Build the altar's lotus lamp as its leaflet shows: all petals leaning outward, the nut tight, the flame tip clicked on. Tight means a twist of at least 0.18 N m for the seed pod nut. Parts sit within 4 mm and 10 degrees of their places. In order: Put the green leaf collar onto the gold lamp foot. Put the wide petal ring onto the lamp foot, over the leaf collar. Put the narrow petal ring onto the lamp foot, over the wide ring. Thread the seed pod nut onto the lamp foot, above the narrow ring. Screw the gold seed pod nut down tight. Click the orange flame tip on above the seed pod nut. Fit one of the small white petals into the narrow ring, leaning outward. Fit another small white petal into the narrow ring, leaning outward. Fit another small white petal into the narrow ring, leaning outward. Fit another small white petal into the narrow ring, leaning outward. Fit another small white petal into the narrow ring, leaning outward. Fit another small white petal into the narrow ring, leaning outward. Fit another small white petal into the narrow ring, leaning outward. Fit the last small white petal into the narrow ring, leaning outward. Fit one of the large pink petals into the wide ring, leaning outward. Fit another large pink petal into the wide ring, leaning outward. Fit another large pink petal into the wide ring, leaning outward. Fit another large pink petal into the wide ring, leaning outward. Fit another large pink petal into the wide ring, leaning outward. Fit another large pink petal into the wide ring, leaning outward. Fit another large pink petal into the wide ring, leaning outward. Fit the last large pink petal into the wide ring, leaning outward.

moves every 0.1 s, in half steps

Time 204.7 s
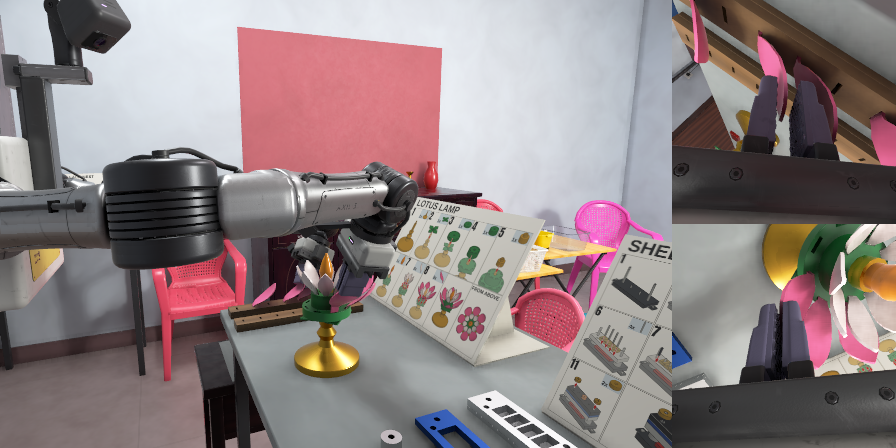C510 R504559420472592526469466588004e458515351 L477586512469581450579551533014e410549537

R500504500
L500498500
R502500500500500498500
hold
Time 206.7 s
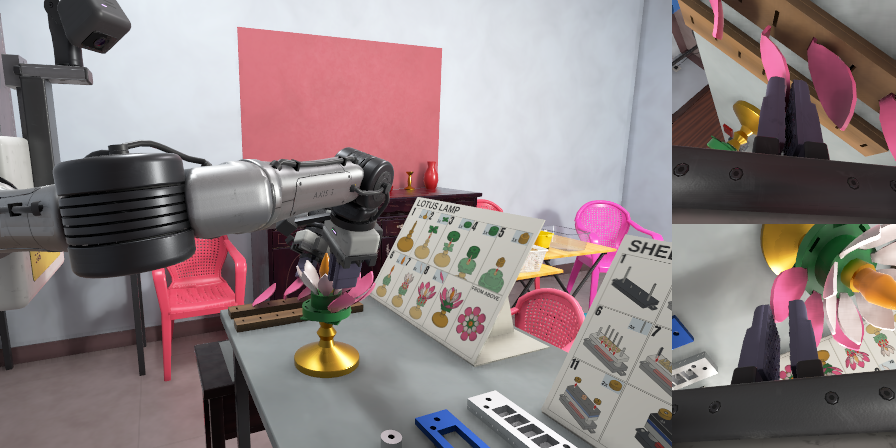C510 R500552418486594530464467587012e454514342 L478580509473583451575550543005e409547539

R445442502496504489500 L515448425524434504500e489494523
R445456506496504489500 L511446411524420504500e496494514
R461470506497502491500 L514444405520414501500e504488503
R481484503499500496500 L516444405516410500500
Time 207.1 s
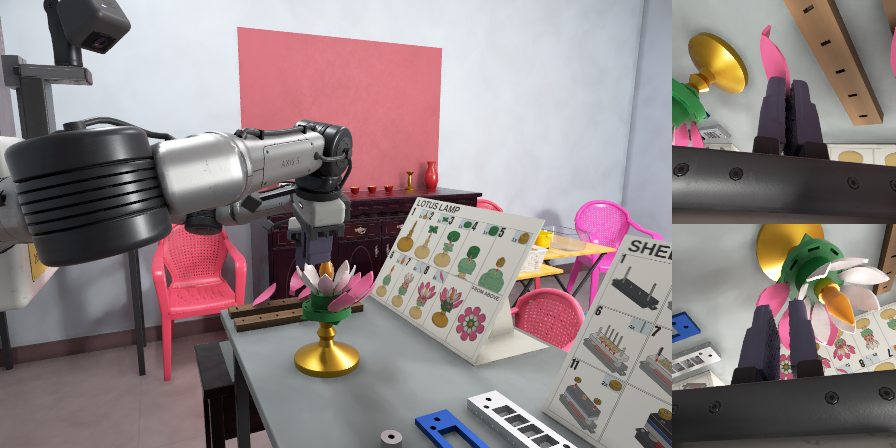C510 R490544419494596528464472589012e450509337 L481568489500591458534540585005e408545542

L516442405510408500500
L517442403503410496500
L514448405499414494500
L515464413495428493500
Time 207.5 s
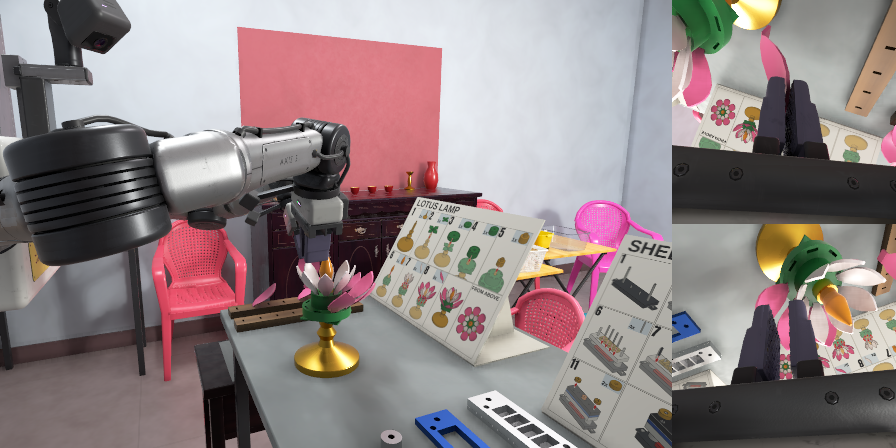C510 R490544419494596528464472589012e450509337 L485556469527591469476537589005e413540535

L517484428495448495500
L514500449496472497500
L511510469
R500500502 L506510487
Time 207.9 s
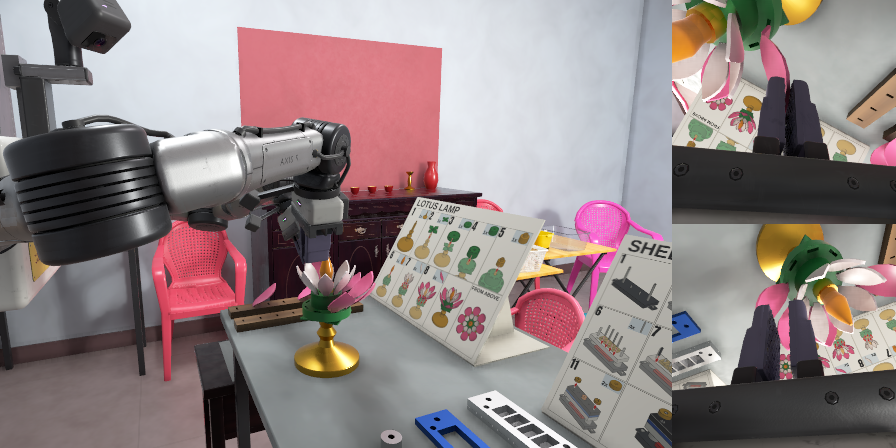C510 R490544419494596528464472589012e450509337 L487556459534590473461540583005e416539527

hold
hold
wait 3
L500502500
L500502498
